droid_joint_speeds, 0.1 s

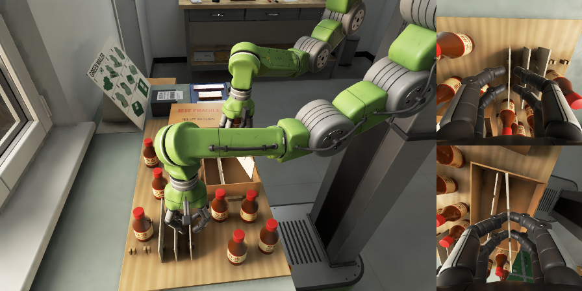R joints -32 -31 76 61 132 130 -30, 401 -3 929, 5 1 -100, -97 -26 -5, 0, tips 18 -7 146, 18 6 146, -18 7 146, -18 -7 146. L joints 8 8 42 50 136 125 -52, 558 267 885, -1 0 -100, 100 -1 -1, 13, tips 18 14 146, 18 -15 147, -18 -14 146, -18 14 146. Torso joints 781. Base. Camera 538 655 1454, -10 -76 -64, -99 12 1

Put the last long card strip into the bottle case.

[0.05, 0.05, -0.19, 0.07, 0.18, -0.16, 0.17, 1.00, 0.000, 0.000, 0.000, 0.000, 0.000, 0.000, 0.000, 0.000, 0.000, 0.000, 0.000, 0.000, 0.00, 0.04, -0.15, -0.01, 0.11, -0.18, 0.11, 0.90, 0.000, 0.000, 0.000, 0.000, 0.000, 0.000, 0.000, 0.000, 0.000, 0.000, 0.000, 0.000, 0.000, 0.000, 0.000, 0.00]
